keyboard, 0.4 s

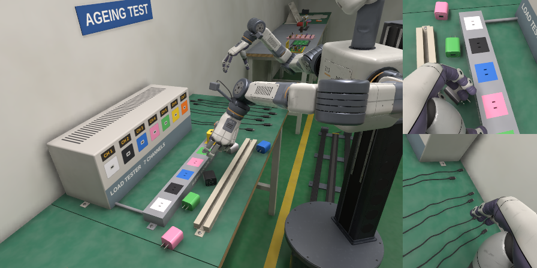R 154 397 1381, 0 100 0, -99 0 -16, 96, tips 15 -12 123, 21 106 124, 4 106 125, -13 107 122, -28 104 102. L -5 488 802, -43 78 45, 31 -34 89, 47, tips 15 -16 124, 24 -78 125, 6 -78 125, -10 -40 66, -22 -40 59. Base. Camera 608, -3 49 87, 100 7 0

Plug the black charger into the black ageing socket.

L> a1 f9 s16 k3 e16 j5 x1
